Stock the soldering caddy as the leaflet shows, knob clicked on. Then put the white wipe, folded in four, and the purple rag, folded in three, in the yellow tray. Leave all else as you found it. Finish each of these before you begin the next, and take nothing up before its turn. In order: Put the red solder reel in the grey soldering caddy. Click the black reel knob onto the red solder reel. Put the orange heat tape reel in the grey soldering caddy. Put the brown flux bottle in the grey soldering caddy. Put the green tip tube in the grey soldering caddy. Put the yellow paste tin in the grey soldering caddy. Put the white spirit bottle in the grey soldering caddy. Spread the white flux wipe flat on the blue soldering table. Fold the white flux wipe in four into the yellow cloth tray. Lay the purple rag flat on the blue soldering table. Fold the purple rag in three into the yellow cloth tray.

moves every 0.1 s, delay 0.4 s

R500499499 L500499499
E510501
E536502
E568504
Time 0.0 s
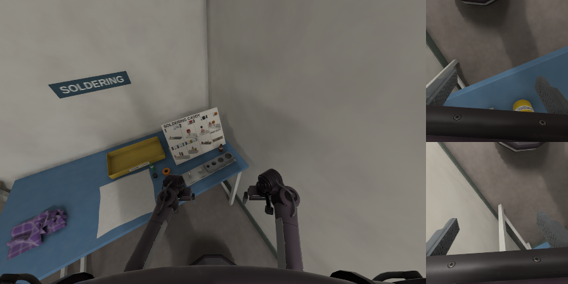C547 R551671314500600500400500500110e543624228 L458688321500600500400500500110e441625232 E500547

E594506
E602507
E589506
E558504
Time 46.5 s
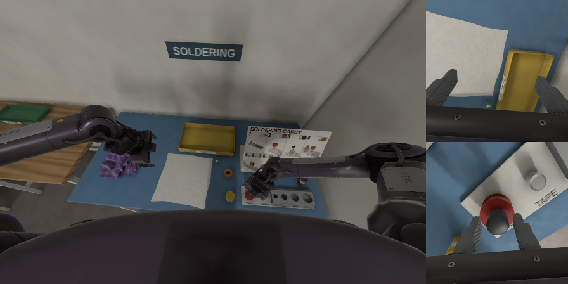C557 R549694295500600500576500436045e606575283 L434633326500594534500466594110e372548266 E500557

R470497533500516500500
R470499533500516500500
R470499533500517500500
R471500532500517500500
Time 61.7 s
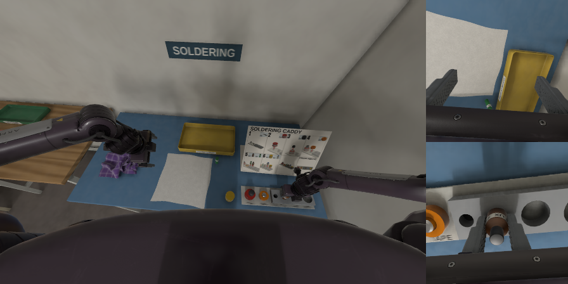C557 R595697292499600500600501491034e622563262 L434633326500594534500466594110e372548266 E500557

R498468500500501500500
R488464506500504500500
R476468513500507499503
R465480520500511499500
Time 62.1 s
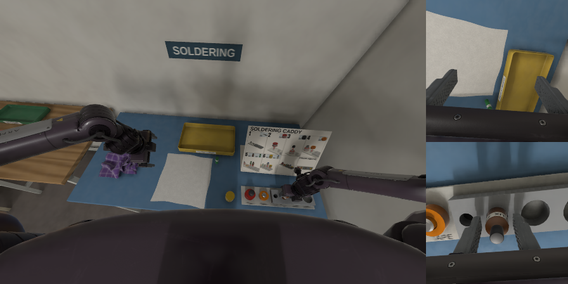C557 R595696292499600500600501491043e623563262 L434633326500594534500466594110e372548266 E500557

R458493525500513500500
R454499527500514500500
R454500526500514500500
R455499525500514500500
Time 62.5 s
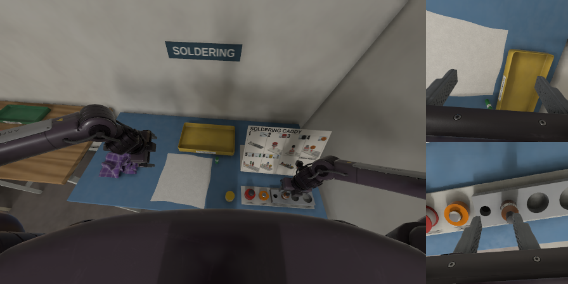C557 R588682296500600500599500483043e625558258 L433633326500594534500466594110e371548266 E500557

R455499524500514500500
R455499524500515500500
R456499525500515500500
R456499526500514500500
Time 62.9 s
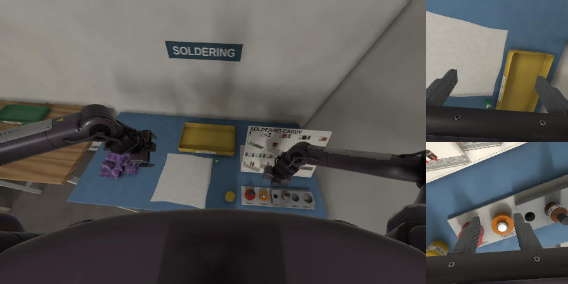C557 R568681307500600500593500463046e618563272 L434633326500594534500466594110e372548266 E500557

R455499525500514500500
R456499525500514500500e459510526
R456499525500514500500
R456499526501514500500
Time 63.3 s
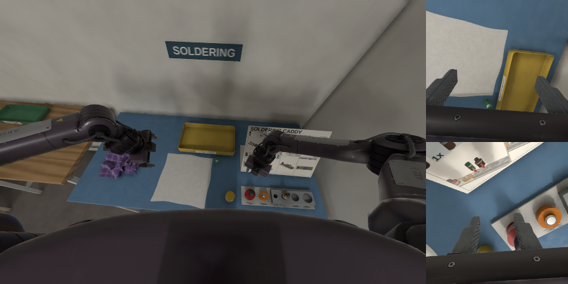C557 R549681319500600500582500443046e605571286 L434633326500594534500466594110e372548266 E500557

R456499524500514500500
R457499525500514500500
R457499525501513500500
R462499522501512500500
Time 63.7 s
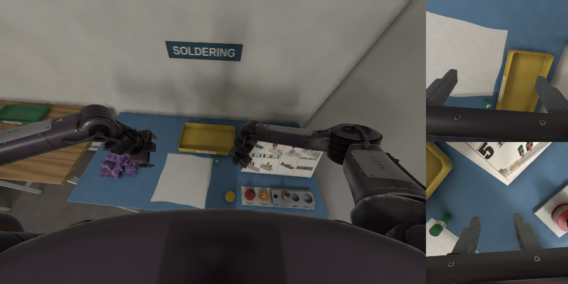C557 R529681331500600500568500427046e588575297 L434633326500594534500466594110e372548265 E500557

R470500517501510501500
R484500509501506501500
hold
R502499499500500500500
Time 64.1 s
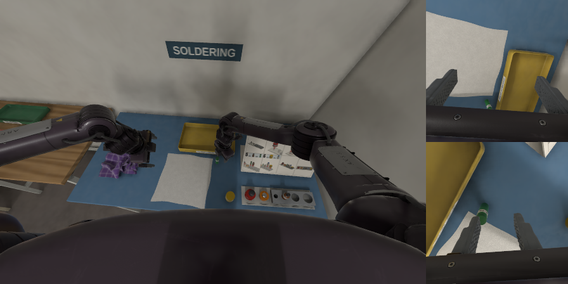C557 R510681342500600500551500414046e567579303 L434633326500594534500466594110e372548265 E500557

hold
hold
hold
hold
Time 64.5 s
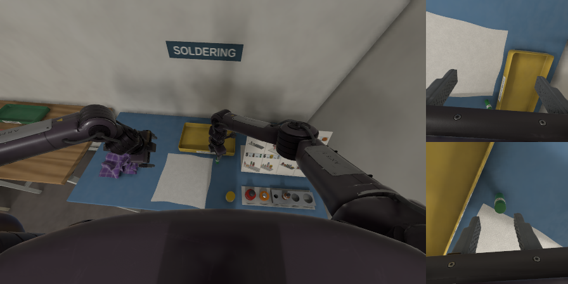C557 R504681346500600500544500410046e557580304 L434633326500594534500466594110e373548265 E500557

R502499499
R503499499
hold
R502499498
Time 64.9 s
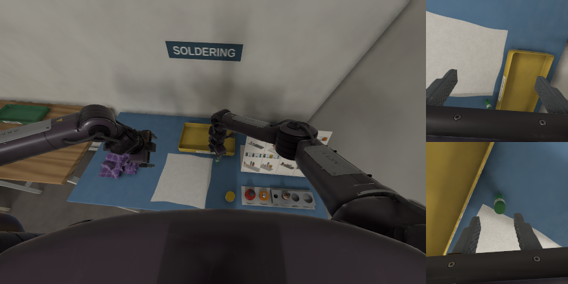C557 R504681346500600500545500410046e556580304 L434633326500594534500466594110e372548265 E500557

hold
hold
R502512498
R503525497
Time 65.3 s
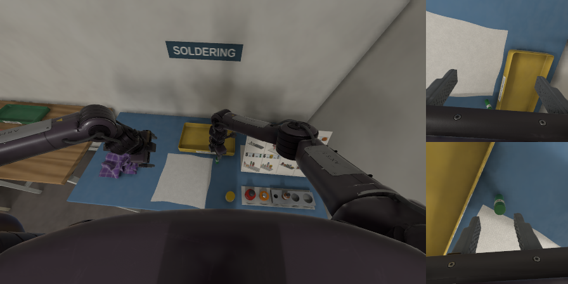C557 R504681346500600500545500411046e556580304 L434633326500594534500466594110e372548265 E500557

R503530496
R502528497
R502523498
R501516498
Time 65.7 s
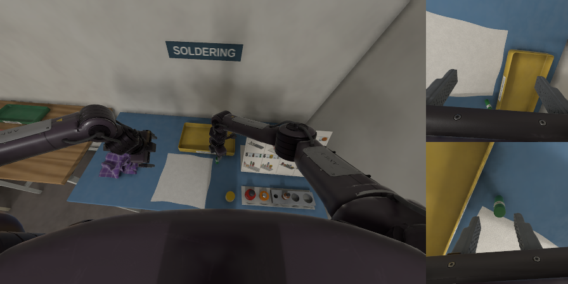C557 R505685346500600500545500410046e556581303 L434633326500594534500466594110e372548265 E500557

R501508498
hold
hold
R502498499501500500460
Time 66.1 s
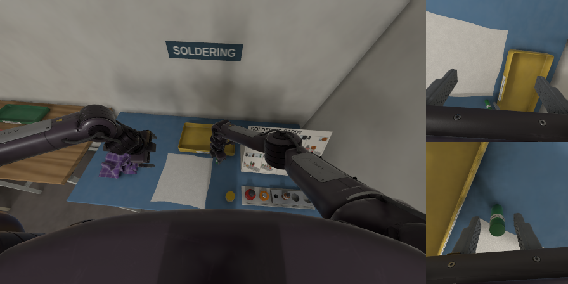C557 R505697345500600499545500411046e549586300 L434633326500594534500466594110e372548265 E500557

R502498499500500500460
R501499498500500500460
R500499498
hold
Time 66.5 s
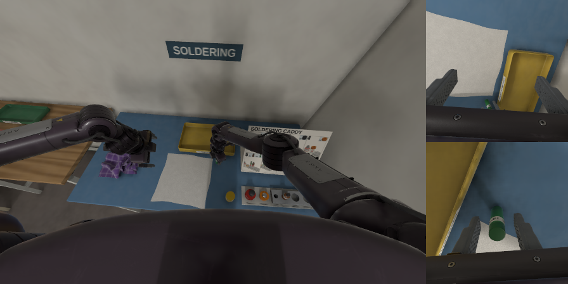C557 R505698345500600500545500411046e547587299 L434633326500594534500466594110e372548266 E500557

R502499498500500500469
hold
hold
hold
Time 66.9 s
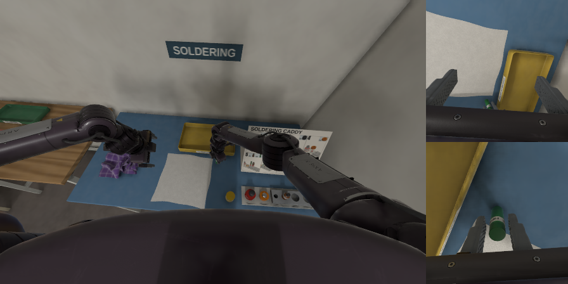C557 R505698345500600500545500411024e547587299 L434633326500594534500466594110e372548265 E500557

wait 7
R502482497
R503464497
R507454496e532479512
R514454491500501500500
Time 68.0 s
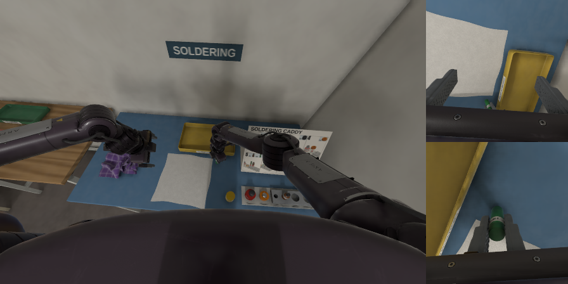C557 R506698345500600500545500411019e547587299 L434633326500594534500466594110e372548266 E500557

R526465482499502500500
R537480475499503501500
R544491472500504501500
R546497471500504500500
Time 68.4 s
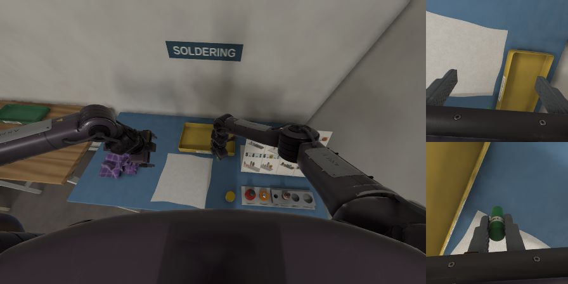C557 R508684344500600501545501410019e558582302 L434633326500594534500466594110e372548265 E500557

R546500470499504500500
R545500470499503500500
R545499471500503500500
R545500471500504500500e537489474
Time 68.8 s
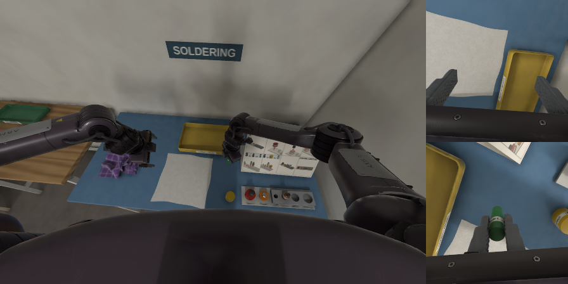C557 R523676334500600501540501408019e580578300 L434633326500594534500466594110e372548265 E500557

R545500470500504500500
R544499470500504500500
R544500469499505500500
R544500468499505500500
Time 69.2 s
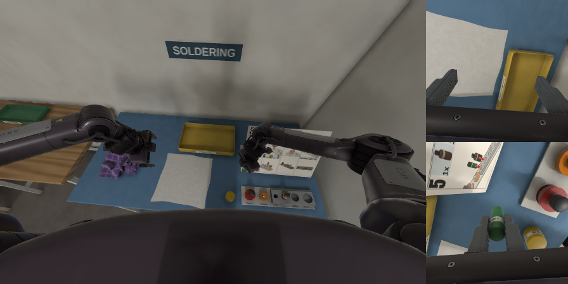C557 R543676321500600500535501406019e600576289 L434633326500594534500466594110e372548265 E500557

R543500468500505500500
R541501468500505500500
R538506471500505500500
R533512474500505500500
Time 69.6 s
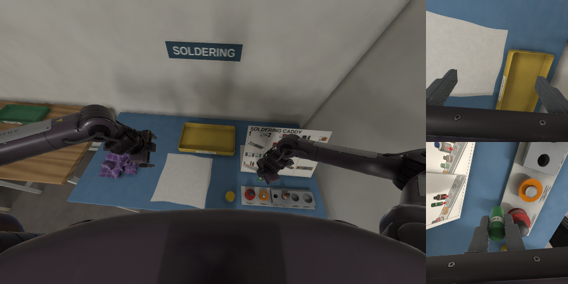C557 R562676308500600500528500404019e615570274 L434633326500594534500466594110e372548266 E500557

R522520483
R510524492
R502516497
R500505499
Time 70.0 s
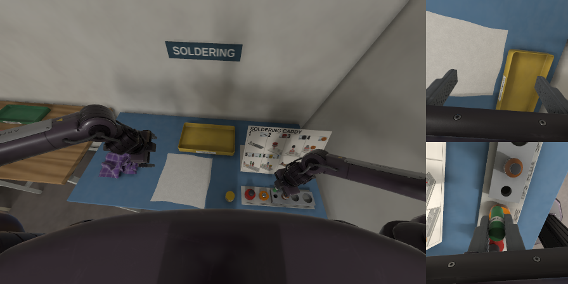C557 R579678295500600500521500402019e624563258 L434633326500594534500466594110e372548266 E500557

hold
hold
hold
hold
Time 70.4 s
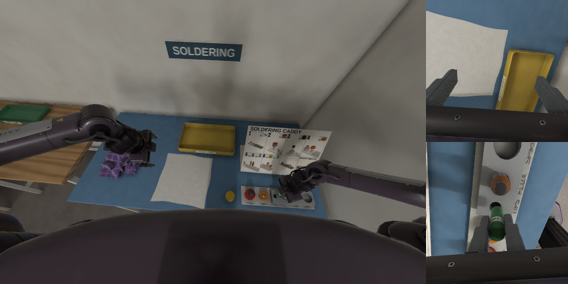C557 R584686292500600500519500402019e624564255 L434633326500594534500466594110e372548266 E500557

R499500500
R498500501
R498499500
hold
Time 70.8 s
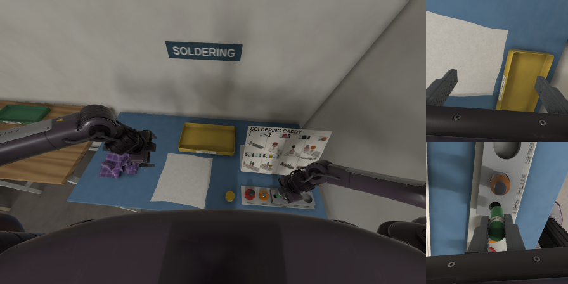C557 R584686292500600500519500402019e625564256 L434633326500594534500466594110e372548266 E500557

hold
hold
R500506500
R500512501
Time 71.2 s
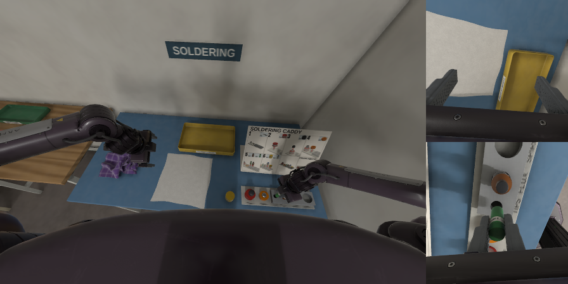C557 R583686292500600500519500402019e624564256 L434633326500594534500466594110e372548266 E500557

R500512501
R499509500
R500508499e497503507
R500509499
R500511500
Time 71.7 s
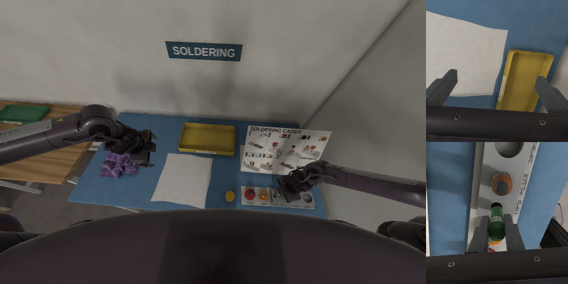C557 R583689293500600500519500402019e624566257 L434633326500594534500466594110e372548266 E500557

R499513498
R499508499
R500502499
R500500500501501500500
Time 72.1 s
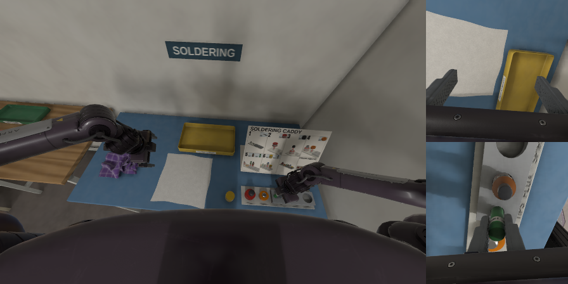C557 R583693293500600500519500402019e622567259 L434633326500594534500466594110e372548266 E500557

R500500499
hold
R500500499500500500515
hold
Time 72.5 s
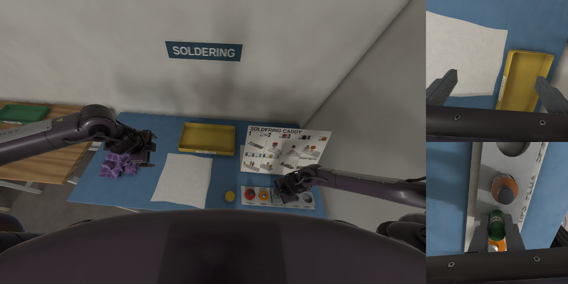C557 R583696293500600500519500402019e621570260 L434633326500594534500466594110e372548266 E500557

hold
hold
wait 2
R500497499
R499482499500499500500
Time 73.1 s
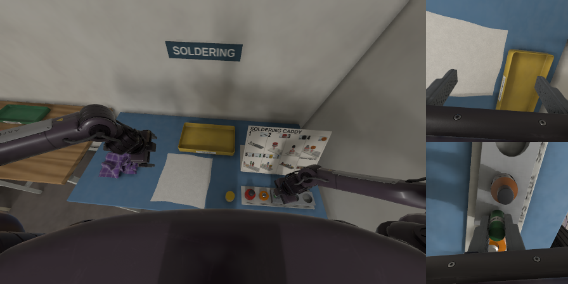C557 R583696293500600500519500402019e621570260 L434633326500594534500466594110e372548266 E500557

R494469500500498500540
R476475501500492500500
R457488501500486500500
R447495502500482500500
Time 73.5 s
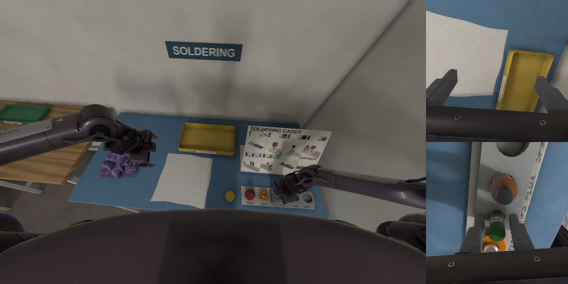C557 R583696293500600500519500402034e621569260 L434633326500594534500466594110e372548266 E500557

R446498502500482500500e478519532
R447499501500482500500
R448499500500481500500
R450500497500481500500
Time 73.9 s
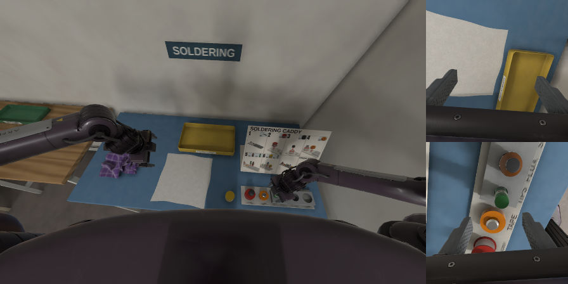C557 R573687294500600500530500405074e621568262 L433633326500594534500466594110e371548266 E500557

R451500497500482500500
R453499497500482500500
R455499497500482500500
R461500496501484500500e466510522
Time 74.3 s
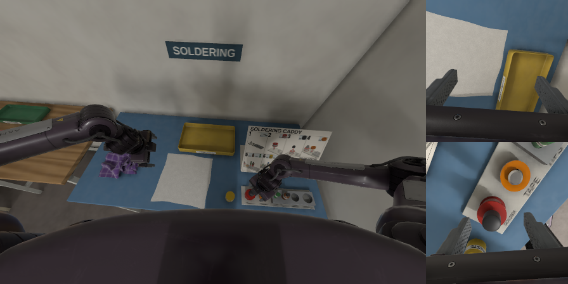C557 R550687294500600500556500417074e612577274 L434633326500594534500466594110e372548266 E500557

R469501496501487500500
R483500498500492500500
hold
R501500499
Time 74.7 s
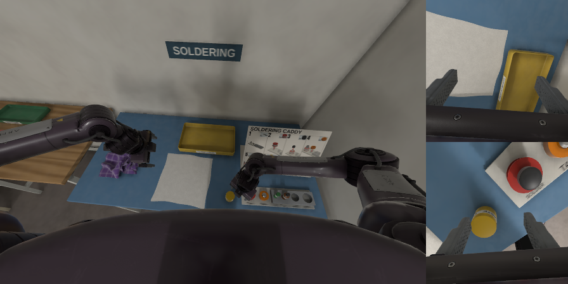C557 R529687294500600500577500436074e597584285 L434633326500594534500466594110e372548266 E500557

hold
hold
hold
R502510499
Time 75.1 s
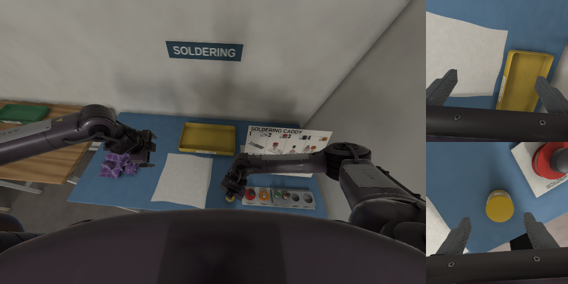C557 R521687293500600500584500446074e590586290 L434633326500594534500466594110e372548266 E500557

R503520499
R503523498
R502520499
R502517499
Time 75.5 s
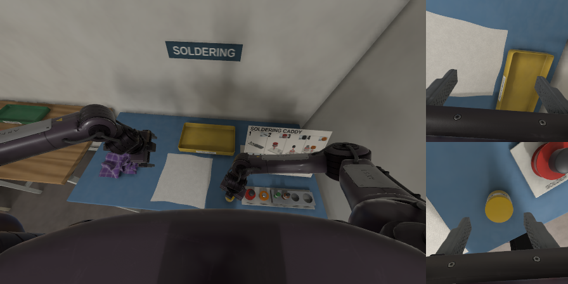C557 R521687293500600500584500446074e589586290 L434633326500594534500466594110e372548266 E500557

R502513499
R501507499
hold
hold
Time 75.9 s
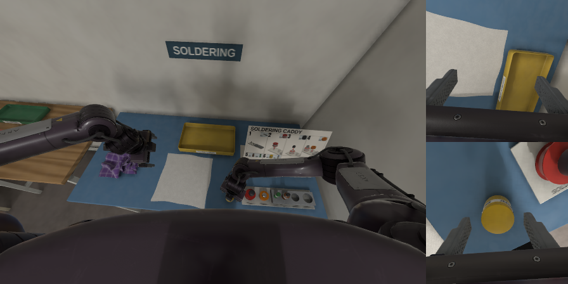C557 R521696293500600500584500446074e588589288 L434633326500594534500466594110e372548266 E500557

R501499499500500500460
R501499499500500500460
R500499499500500500460
hold
R501500500
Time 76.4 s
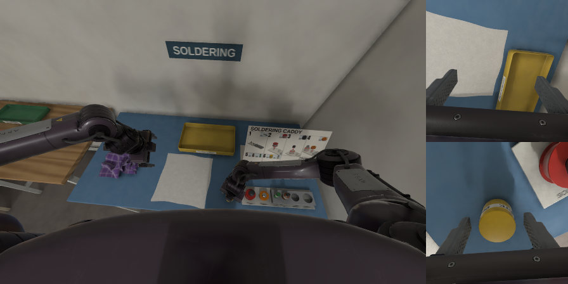C557 R522700293500600500584500446074e587591288 L434633326500594534500466594110e372548266 E500557

R501500500501500500460
R501500499501500500460
R501500499500500501490
R501500499500500501490
R501500499500500500490
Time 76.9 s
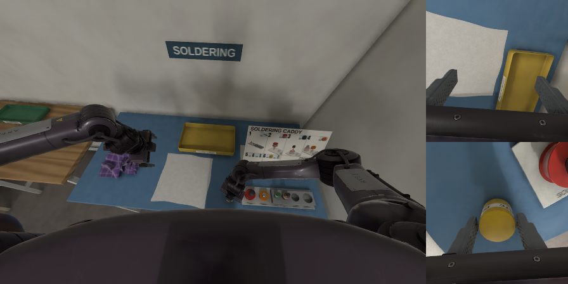C557 R522700293500600500584500446047e587591288 L434633326500594534500466594110e372548266 E500557

hold
hold
hold
hold
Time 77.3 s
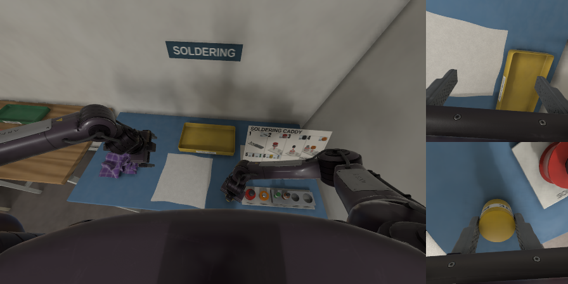C557 R522700293500600500584500446047e587591288 L434633326500594534500466594110e372548266 E500557

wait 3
R501482499
R501464499
R504452499500499500500
R511451499500497500500
R527461498500492500500e526473498
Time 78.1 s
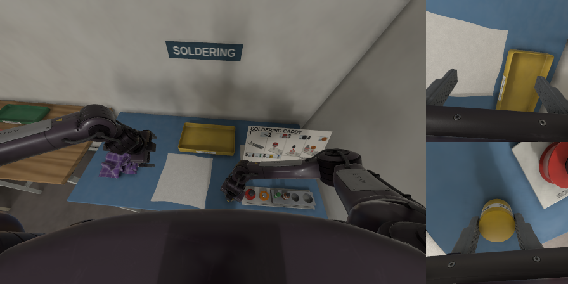C557 R522700293500600500584500446047e587591288 L434633326500594534500466594110e372548266 E500557

R542474498500487500500
R551487498500484500500
R555496498500483500500
R556499497500483500500
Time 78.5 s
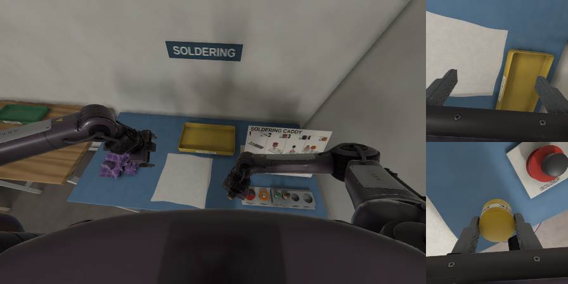C557 R524681293499600500585501448047e594584289 L434633326500594534500466594110e372548266 E500557

R554499498500483500500
R554500497500483500500
R554500498500483500500
R554499498500483500500
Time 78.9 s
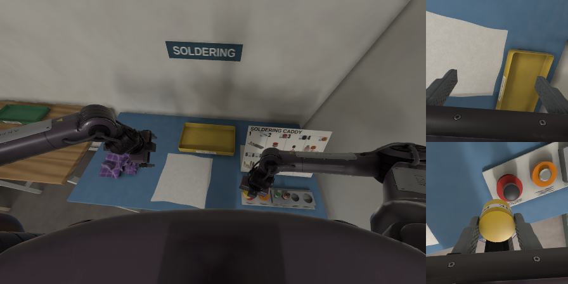C557 R544675292500600500595500468047e611572279 L434633326500594534500466594110e372548266 E500557

R555499498500483499500
R554500498501483499500
R554500498501483500500
R554499498500483500500
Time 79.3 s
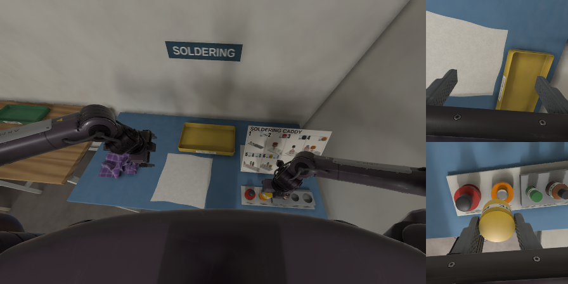C557 R568675291499600500600501493047e623562263 L434633326500594534500466594110e372548266 E500557

R554499498500482500500
R554500498500482500500
R552501498500483500500
R545509498500486499500
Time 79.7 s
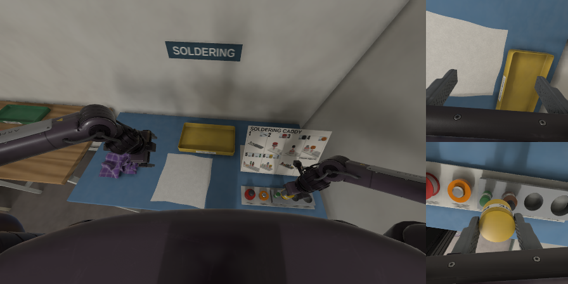C557 R592675291500600500598500519047e628554248 L434633326500594534500466594110e372548266 E500557

R535519498500489499500
R519527499500493499500
R506527499
R500517499e497507516
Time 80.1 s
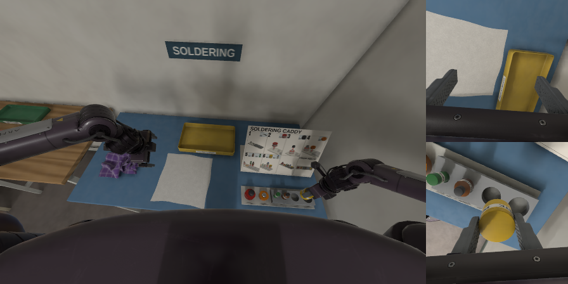C557 R616675290499600500590501544047e629550241 L434633326500594534500466594110e371548266 E500557

R499504498501500500500e499501507
R499498500
hold
hold
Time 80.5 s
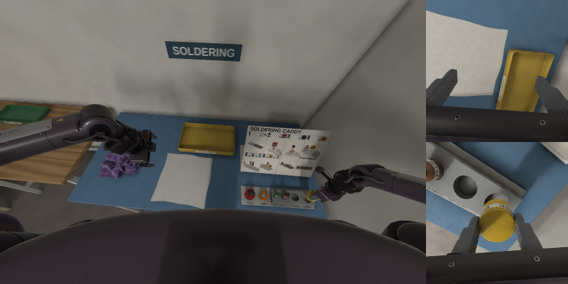C557 R625686290500600500584500554047e627555247 L433633326500594534500466594110e371548266 E500557

hold
R498506500
R498511500
R499511499
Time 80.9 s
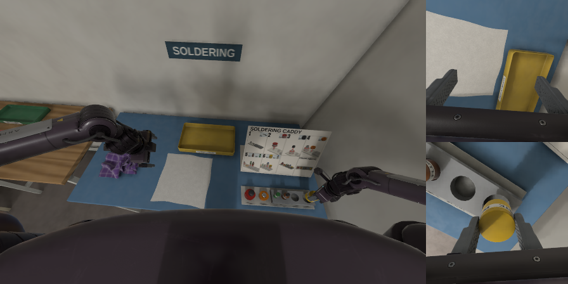C557 R626687290500600500584500554047e628555248 L434633326500594534500466594110e372548266 E500557

R499508499
R499507499500500500500
R499508499
R500511499
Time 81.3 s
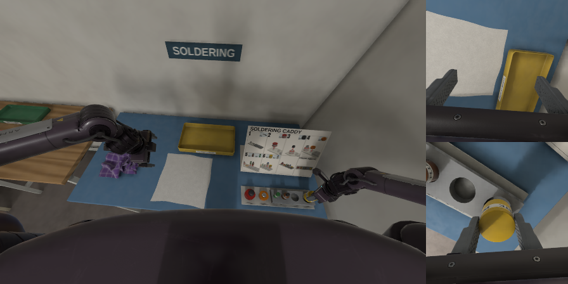C557 R625690290500600500584500554047e627556250 L433633326500594534500466594110e371548266 E500557

R500512499
R499507499
hold
R499500499
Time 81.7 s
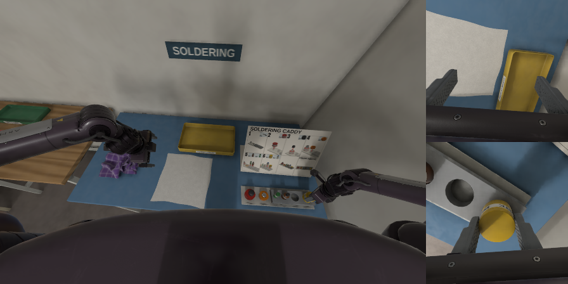C557 R625694290500600500584500554047e626559253 L434633326500594534500466594110e371548266 E500557

hold
R499500499500500500515
hold
hold
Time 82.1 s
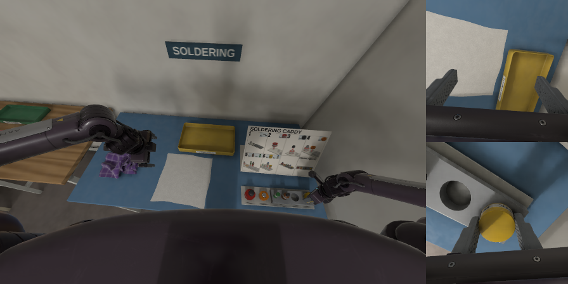C557 R626698290500600500584500554047e625561255 L434633326500594534500466594110e372548266 E500557

hold
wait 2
R500497499
R500484499
R499470499
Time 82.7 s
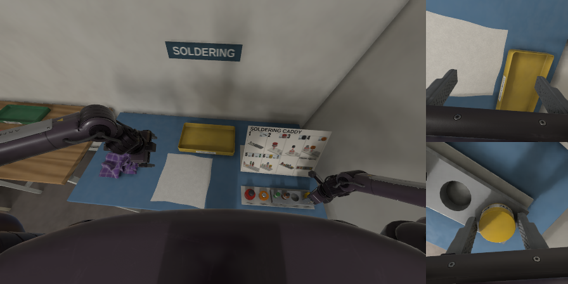C557 R625698290500600500584500554062e625561255 L434633326500594534500466594110e372548266 E500557

R499460499
R500455498
R500453499
R499453500
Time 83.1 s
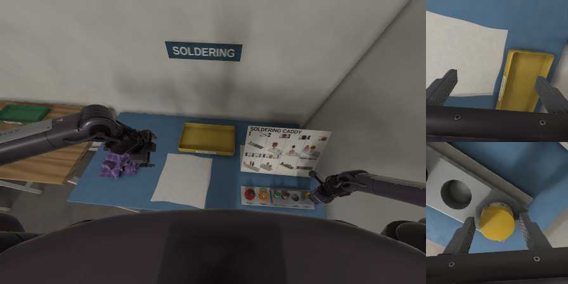C557 R625695290500600500584500554062e626560253 L433633326500594534500466594110e371548266 E500557

R499453500
R500452499
R500452499
R499453499e498495478
